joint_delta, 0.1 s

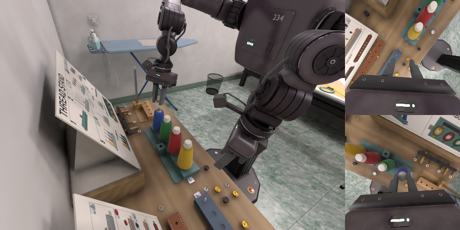R joints 106 29 -113 99 -63 4 130, 526 -87 185, 18 10 -98, 51 -86 0, 23. L joints 110 62 -114 106 -66 11 75, 499 258 202, 13 -23 -97, -86 -50 0, 39. Torso joints 773. Base. Camera 766 429 539, -42 -69 -60, -88 48 7

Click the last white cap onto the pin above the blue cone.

R498501499502501498500477 B500500500
